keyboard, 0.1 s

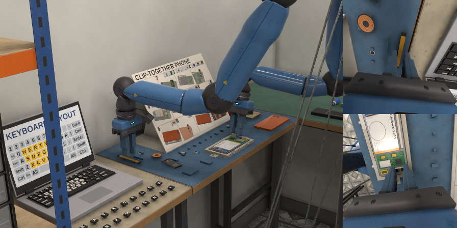R 219 674 1701, -15 97 -20, -78 0 62, 19. L -163 667 1531, 0 100 0, -63 0 -78, 17. Base. Camera 706, -1 33 94, 100 3 0

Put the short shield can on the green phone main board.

R> r3 x4
